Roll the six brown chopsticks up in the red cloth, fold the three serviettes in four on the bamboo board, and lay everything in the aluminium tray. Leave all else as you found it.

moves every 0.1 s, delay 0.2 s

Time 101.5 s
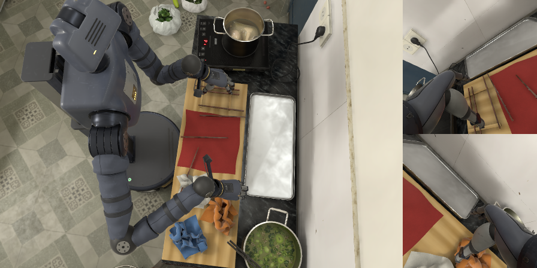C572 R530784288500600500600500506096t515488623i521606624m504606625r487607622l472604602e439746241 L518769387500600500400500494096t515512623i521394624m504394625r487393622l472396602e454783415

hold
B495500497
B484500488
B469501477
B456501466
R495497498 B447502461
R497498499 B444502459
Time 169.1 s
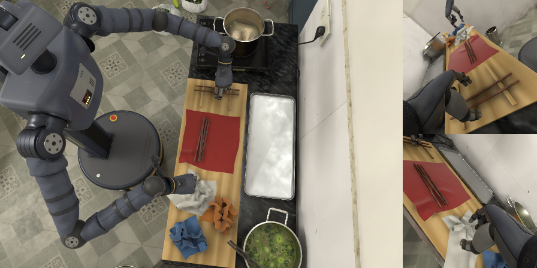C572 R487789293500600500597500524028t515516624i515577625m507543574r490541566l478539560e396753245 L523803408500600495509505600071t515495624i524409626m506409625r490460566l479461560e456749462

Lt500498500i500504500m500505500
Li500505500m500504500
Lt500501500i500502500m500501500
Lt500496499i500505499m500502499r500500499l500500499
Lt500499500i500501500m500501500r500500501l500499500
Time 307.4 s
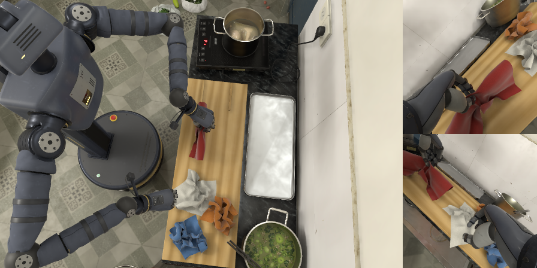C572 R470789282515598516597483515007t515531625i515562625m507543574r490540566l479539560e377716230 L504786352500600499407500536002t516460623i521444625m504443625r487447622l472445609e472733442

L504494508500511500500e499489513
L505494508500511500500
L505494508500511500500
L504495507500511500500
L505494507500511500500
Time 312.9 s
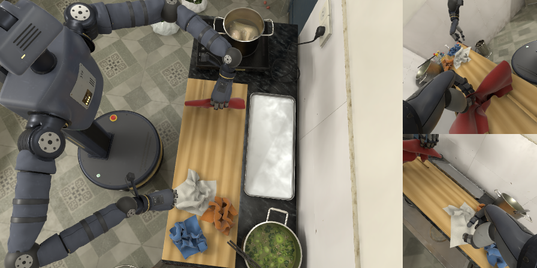C572 R470789282515598516597483515007t515531625i515562625m507543574r490540566l479539560e377716230 L518778379500600499534501594002t516460622i521444625m504443625r487447622l472445609e471724453

L500501502501499500500
L500502505502499500500
L500504509503499499500
L501505511504498499500
L501506511504498499500
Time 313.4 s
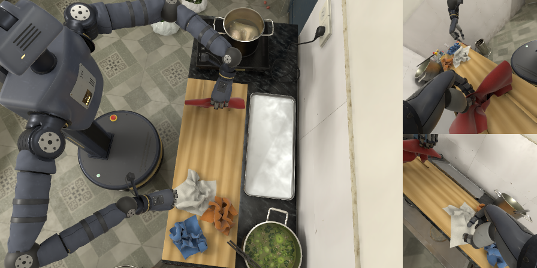C572 R470789282515598516597483515007t515531625i515562625m507543574r490540566l479539560e377716230 L518778380500600501533499594002t516460622i521444625m504443625r487447622l472445609e471724453

L501505511504498498500
L501506511504498498500
L501506511504498499500
L501506511504499499500
L501506511504499499500
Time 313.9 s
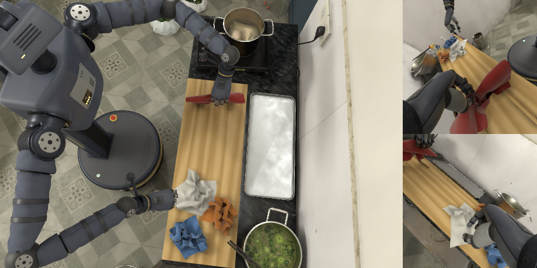C572 R470789282515598516597483515007t515531625i515562625m507543574r490540566l479539560e377716230 L519782387503600509530491595002t516460622i521444625m504443625r487447622l472445609e470723456

L501507510505499499500
L501507510505499498500
L501507509504499498500
L501507510504499499500
L500508510505499499500
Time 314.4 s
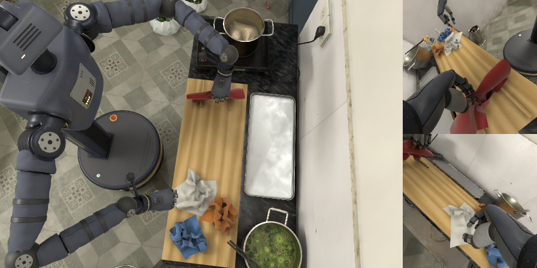C572 R470789282515598516597483515007t515531625i515562625m507543574r490540566l479539560e377716230 L519785393505598517528482594002t516460622i521444625m504443625r487447622l472445609e469723458

L501508511505499498500
L501507510505500498500
L501507510505500499500e500496501
L500507510504499499500
L501507510504499499500
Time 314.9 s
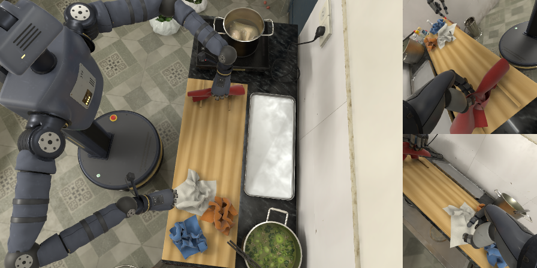C572 R470789282515598516597483515007t515531625i515562625m507543574r490540566l479539560e377716230 L520790399507596526526473593002t516460622i521444625m504443625r487447622l472445609e468723459

L501508510504500499500
L501508509504500499500
L500508509505500499500
L500509509505500499500
L501509509504500499500
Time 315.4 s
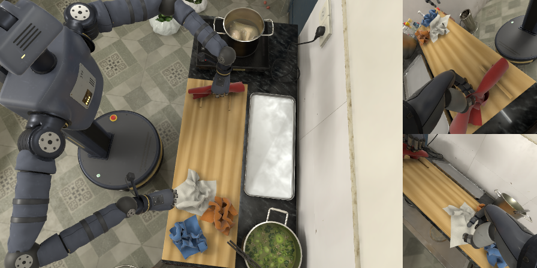C572 R470789282515598516597483515007t515531625i515562625m507543574r490540566l479539560e377716230 L520794404509594533524466591002t516460622i521444625m504443625r487447622l472445609e468723460

L501508509504500498500
L500506507503500499500
L500505505502500499500
hold
L500500501
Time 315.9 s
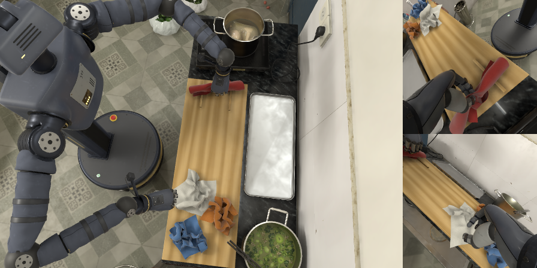C572 R470789282515598516597483515007t515531625i515562625m507543574r490540566l479539560e377716230 L521798409510591540524459588002t516460622i521444625m504443625r487447622l472445609e468724460

hold
hold
L500500500
hold
hold
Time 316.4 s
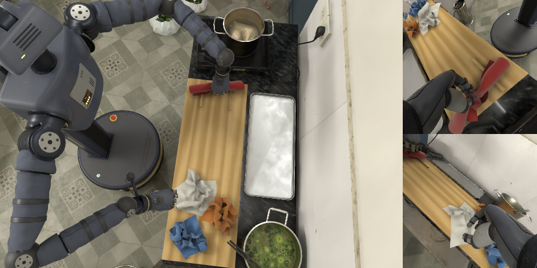C572 R470789282515598516597483515007t515531625i515562625m507543574r490540566l479539560e377716230 L521798409511591540523458588002t516460622i521444625m504443625r487447622l472445609e468724460

hold
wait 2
R499499502500500499500 L499495497
R499499505500501497500 L499489493500499500500
R498499508500501496500 L499482490500498500500
R498499510500501496500 L499478487500498500500
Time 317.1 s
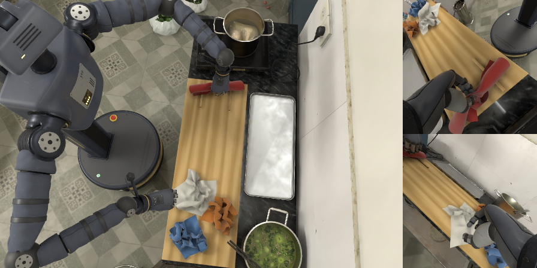C572 R470789283515597516597482515007t515531625i515562625m507543574r490540566l479539560e377716230 L521798409511591540523458588002t516460622i521444625m504443625r487447622l472445609e468724460

R498499512499501496500 L499476486500498500500
R498499512499501496500 L498477486500497501500e505488494
R497499511499501496500 L498481486500495501500e505487494
R497499511500501496500 L498485485500494500500e504491494
R498499512500501495500 L498489486500493500500
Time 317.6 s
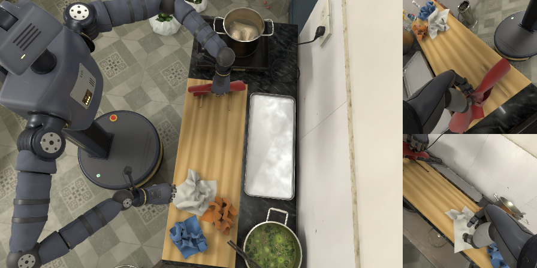C572 R469789288523596515596475514007t515531625i515562625m507543574r490540566l479539560e378718230 L520787402509591541520458589002t516460622i521444625m504443625r487447622l472445609e470719458

R498498512499502495500 L498492486500491500500
R497499512499501496500 L497496486500490500500
R498499512500501496500 L497496486500489500500
R498499512500501496500 L497496485500489500500
R497498511499501495500e505507502 L497496485500490500500
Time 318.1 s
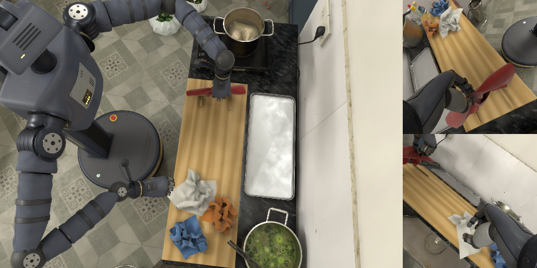C572 R468788294531594513594468512007t515531625i515562625m507543574r490540566l479539560e378721230 L519781395503591542507458591001t516460622i521444625m504443625r487447622l472445609e472716455

R498499511499501496500 L497496486500490500500
R498499512500501496500 L497496486500490500500
R498499512500501496500 L497496486500489500500
R498499512499501496500 L497496486500489500500
R499499512499501496500 L497496486500490499500
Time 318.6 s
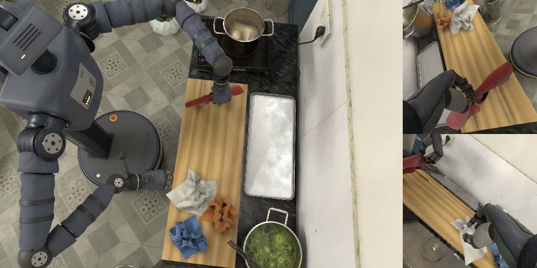C572 R468787300539591512591460510007t515531625i515562625m507543574r490540566l479539560e380726231 L517779387494591542489458590001t516460622i521444625m504443625r487447622l472445609e473715451

R499499512500501497500 L497496486500490500500
R499499512500501497500 L497496487500490500500e503495492
R499499512500501497500 L497496487500489500500e502494494
R500499511499501497500 L497497488500489500500
R500498511499501497500 L497499490500490500500
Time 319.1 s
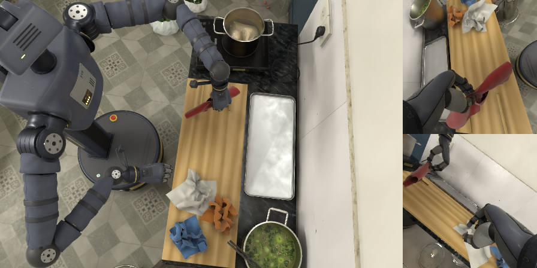C572 R467786306544589511589455509007t515531625i515562625m507543574r490540566l479539560e382733233 L515778380487591540473458586001t516460622i521444625m504443625r487447622l472445609e475714448

R500498512500501497500 L496499492500490500500
R500499512500500496500 L496500493500489500500
R499499512500500496500 L496500493500489500500
R499499512500501497500 L495500493500490500500
R500499512500501497500 L495500494500490500500
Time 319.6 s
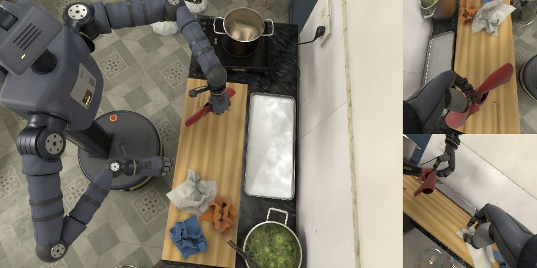C572 R467786312550586510586450508007t515531625i515562625m507543574r490540566l479539560e384741236 L513777374479591537456458579001t516460622i521444625m504443625r487447622l472445609e475713445

R500499512499501497500 L496500495500490500500
R500499512499501497500 L496500495500490500500
R499498512500501497500 L496500494500489500500
R499499512500501497500 L496501494500489500500
R500499512500500497500 L496501494500490500500e501495497
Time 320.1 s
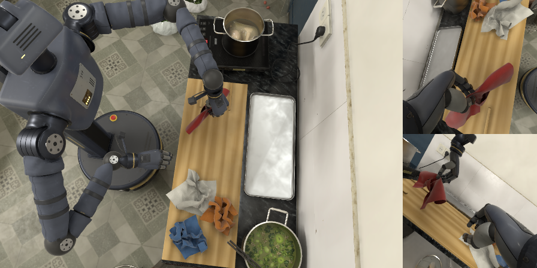C572 R467785319555583508583444507007t515531625i515562625m507543574r490540566l479539560e386749241 L510777370472591532440458568001t516460622i521444625m504443625r487447622l472445609e476713444

R500499512499500497500 L495500494500490500500e501496497
R500499512499501497500 L495499494500489500500
R500499512500501497500e506512510 L495501494500489500500
R500499512500501497500 L496501495500490500500
R500499511500501497500 L496500495500490500500
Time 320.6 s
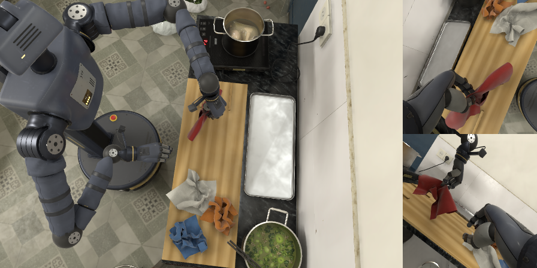C572 R467784326560580507579440506007t515531625i515562625m507543574r490540566l479539560e388756246 L508777367466591525427458554001t515460622i521444625m504443625r487447622l472445609e476712442

R499499512500501497500 L495500494500490500500
R499498512499500496500 L495500494500489500500
R500499511499500497500 L496501495500490500500
R500499509500501498500 L497500496500492500500
R500500507500501498500 L497500497500494500500
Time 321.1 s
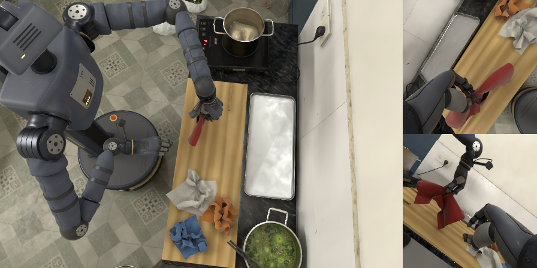C572 R468783332565576505576435505007t515531625i515562625m507543574r490540566l479539560e390763251 L505777363462591518418458539001t515460622i521444625m504443625r487447622l472445609e477712440

R500500504
L499500499500499500500
hold
hold
hold
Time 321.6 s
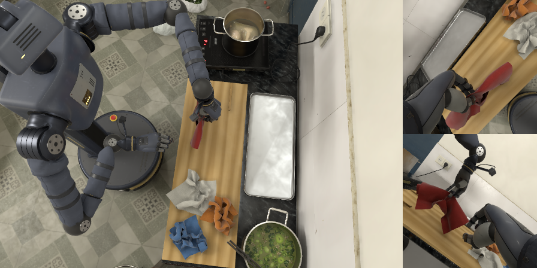C572 R468783335567574504574433505007t515531625i515562625m507543574r490540566l479539560e390766255 L504778362460591514415458531001t515460622i521444625m504443625r487447622l472445609e477713439

hold
hold
hold
hold
hold
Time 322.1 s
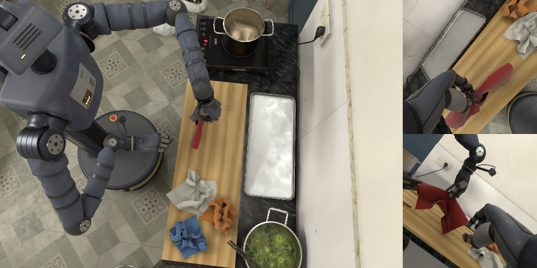C572 R468783335567574505574433505007t515531625i515562625m507543574r490540566l479539560e390766255 L504778362460591514415458531001t515460622i521444625m504443625r487447622l472445609e477713439

hold
hold
hold
hold
R502499502501499501500
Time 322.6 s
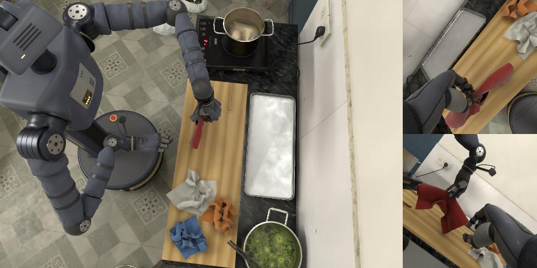C572 R468783335567574505574433505007t515531625i515562625m507543574r490540566l479539560e390766255 L504778362460591514415458531001t515460622i521444625m504443625r487447622l472445609e477713439

R504498504503498501500
R507497506505497501500
R509497507506497502500
R510497508506497503500
R510497508506496503500
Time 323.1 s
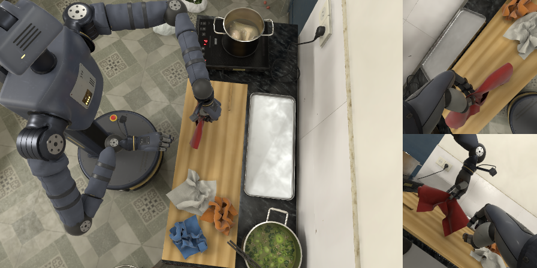C572 R469783337566575509575434504007t515531625i515562625m507543574r490540566l479539560e392766255 L504778362460591514415458531001t515460622i521444625m504443625r487447622l472445609e477713439

R510496508506496502500
R509496508506496502500e511495499
R509497508506496503500
R510497508506496503500
R510496508507496502500
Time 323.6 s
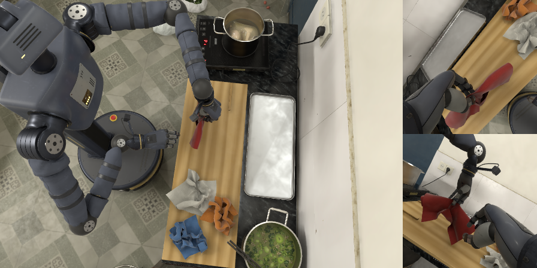C572 R474781341562576521577437502007t515531625i515562625m507543574r490540566l479539560e397765255 L504778362460591514415458531001t515460622i521444625m504443625r487447622l472445609e477713439

R509496508506497502500 L500499500
R510497508506497502500
R511498509506496502500
R512500509506497502500
R513501509505497502500
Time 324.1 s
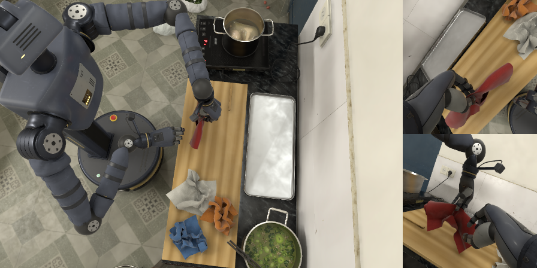C572 R480779347556575535580441500007t515531625i515562625m507543574r490540566l479539560e401763255 L504778362460591514415458531001t515460622i521444625m504443625r487447622l472445609e477712439

R514503509504497502500 L500500500
R514504509504498502500
R515505509504499502500
R515506509504499501500
R512505508503498501500e509501506
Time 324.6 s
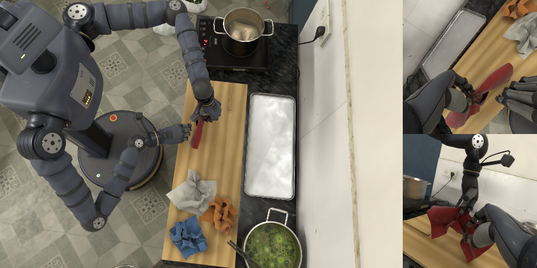C572 R487780352551574544583444499007t515531625i515562625m507543574r490540566l479539560e406764258 L504778362460591514415458531001t515460622i521444625m504443625r487447622l472445609e477712439

R509503506502499501500e508499503
hold
hold
R500500500
hold
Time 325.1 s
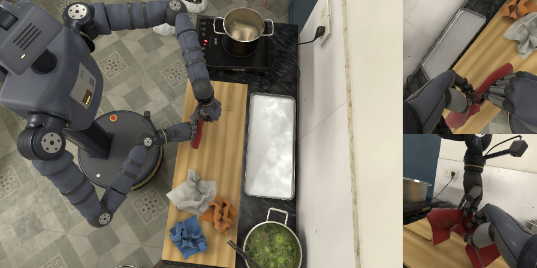C572 R493782356548573549584446498007t515531625i515562625m507543574r490540566l479539560e410765262 L504778362460591514415458531001t515460622i521444625m504443625r487447622l472445609e477712439

R500500500
hold
hold
hold
hold
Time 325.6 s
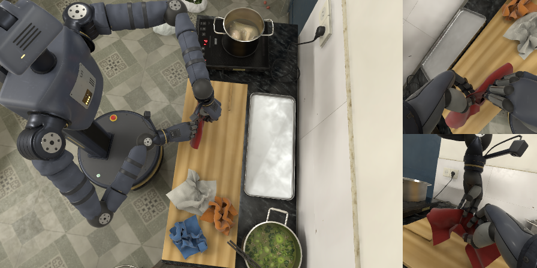C572 R493782356548573549584446498007t515531625i515562625m507543574r490540566l479539560e410765262 L504778362460591514415458531001t515460622i521444625m504443625r487447622l472445609e477712439

hold
hold
hold
R500501501
R501503501
R502505502
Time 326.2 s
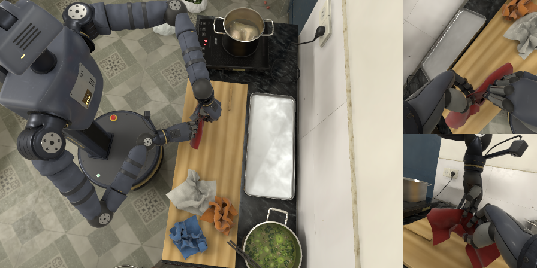C572 R493782356548573549584446498007t515531625i515562625m507543574r490540566l479539560e410765262 L504778362460591514415458531001t515460622i521444625m504443625r487447622l472445609e477712439

R503506503
R503507504
R502507504
R502507503
R501507503
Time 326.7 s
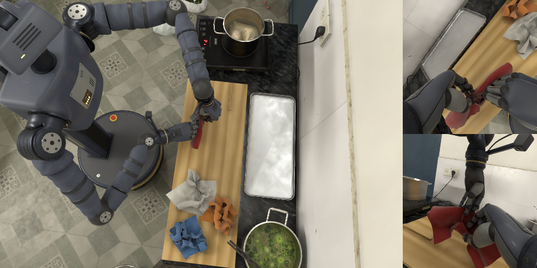C572 R494785357548573549584446498007t515531625i515562625m507543574r490540566l479539560e410767263 L504778362460591514415458531001t515460622i521444625m504443625r487447622l472445609e477712439

R500505503
R500504503
hold
hold
hold
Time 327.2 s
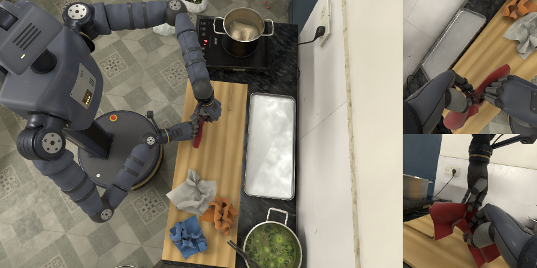C572 R494788359548573549584446498007t515531625i515562625m507543574r490540566l479539560e410769266 L504778362460591514415458531001t515460622i521444625m504443625r487447622l472445609e477712439

hold
R500500500
hold
hold
hold
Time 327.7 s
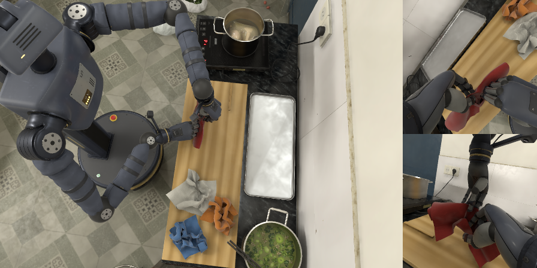C572 R494789359548573549584446498007t515531625i515562625m507543574r490540566l479539560e410769266 L504778362460591514415458531001t515460622i521444625m504443625r487447622l472445609e477712439

hold
hold
hold
hold
hold
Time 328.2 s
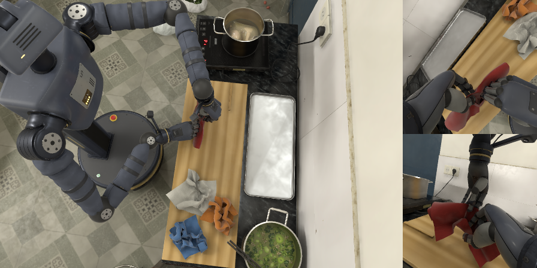C572 R495789359548573549584446498007t515531625i515562625m507543574r490540566l479539560e410769266 L504778362460591514415458531001t515460622i521444625m504443625r487447622l472445609e477712439

Rt500506500i501495500
R500501501
R501501501t500506500i501495500
R501501501t500506500i500495500
R501501501t500505500i500495500
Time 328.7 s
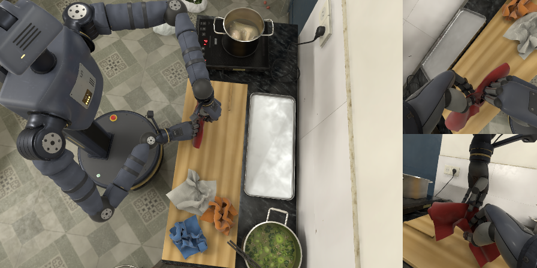C572 R495789359548573549584446498000t515536625i516558626m507543574r490540566l479539560e410769266 L504778362460591514415458531001t515460622i521444625m504443625r487447622l472445609e477712439

Rt500506500i500494500
R500501501t500507499i501494499
Rt500507499i501493498
R500500500i501494499
Rt501508497i502492497m500500499r500500499l500500499
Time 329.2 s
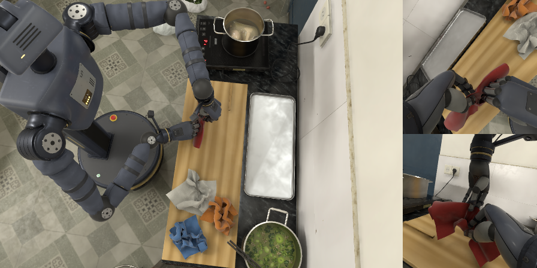C572 R495789360548573549584446498000t515540626i516554626m507543574r490540566l479539560e410769267 L504778362460591514415458531001t515460622i521444625m504443625r487447622l472445609e477712439

Rt501512496i502487496m500500497r500500497l500500497
hold
Rm500500497r500500497l501500497
Rm500500497r500500497l501501498
Rm500500497l501501498
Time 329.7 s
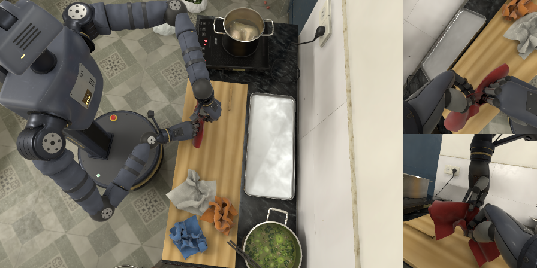C572 R495789360548573549584446498000t515539626i516552626m507543572r490540563l479539557e410769267 L504778362460591514415458531001t515460622i521444625m504443625r487447622l472445609e477712439

Rm500500497r500500497l500500498
Rm500500497l500500498
Rm500500497r500501497l500500498
Rm500500497l500501498
R500500500500500499500m500500497r500501498l500501498
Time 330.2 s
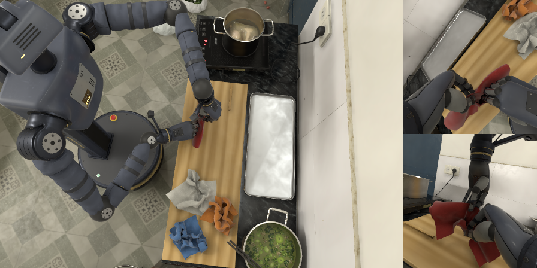C572 R495789360548573549584446498000t515540626i516552626m507543567r490540559l479540554e410769267 L504778362460591514415458531001t515460622i521444625m504443625r487447622l472445609e477712439

R498500501499501497500m500501498
R496500501498502495500r499501499l500501499
R494499501497504492500m500501499l500501499
R493500501496505490500m500501499r500501499e487512510
R493501502495505489500r500501499e487512511
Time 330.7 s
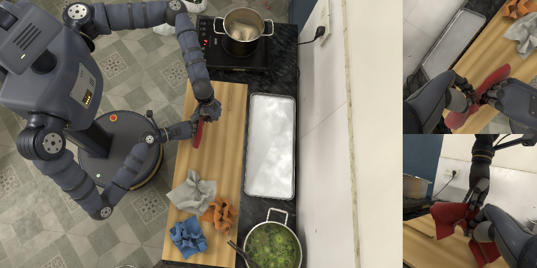C572 R494789360553571546581441498000t515540626i516552626m507544563r490542557l478541552e408771268 L504778362460591514415458531001t515460622i521444625m504443625r487447622l472445609e477712439

R494501502495505489500e486512512
R494501502495506488500e486512513
R493501502495506488500
R493501502496506489500
R493502502496506489500
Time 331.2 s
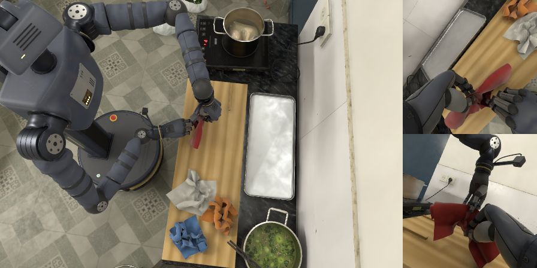C572 R491789360571561534566425496000t515539626i516552626m507545563r490543556l478542551e401777274 L504778362460591514415458531001t515460622i521444625m504443625r487447622l472445609e477712439

R493502502496506489500
R494502502496506489500
R494503503497507489500
R494503503497507489500
R493502503496506489500
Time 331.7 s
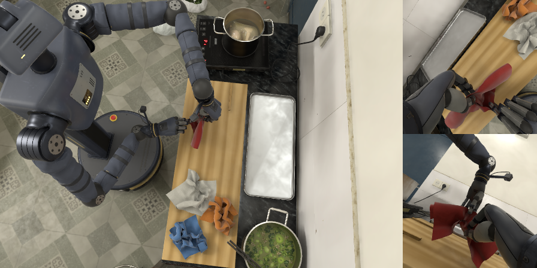C572 R488790360586547521549413496000t515539626i516552626m507545563r490543556l478542551e396782280 L504778362460591514415458531001t515460622i521444625m504443625r487447622l472445609e477713439

R494502502496506490500
R496502501497505492500
R497501501499504494500
R498501501
hold
